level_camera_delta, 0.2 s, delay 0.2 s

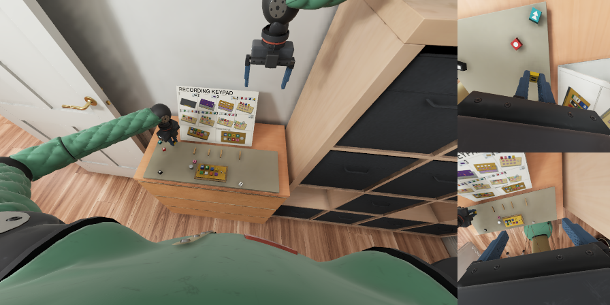R 121 343 494, 0 100 0, 100 0 -10, 110. L -298 740 547, 0 100 0, 48 0 88, 18. Camera 804, 0 84 54, 100 0 0

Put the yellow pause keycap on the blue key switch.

R501500500500500500500 L599485431500480500497
